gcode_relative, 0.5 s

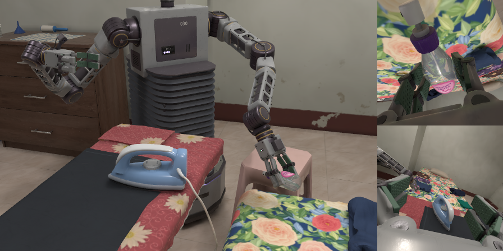R 411 -475 512, 79 62 -7, 62 -78 12, 112. L 817 60 128, 64 9 -76, -13 99 0, 55. Camera 1624 -718 781, -82 42 -39, 46 89 -2

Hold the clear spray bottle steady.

T1 G91 G1 X-0.1 Y0.7 Z38.8 A0.0 B0.0 C0.0 S112.0
T2 G91 G1 X0.2 Y0.0 Z38.6 A0.0 B0.0 C0.0 S44.8
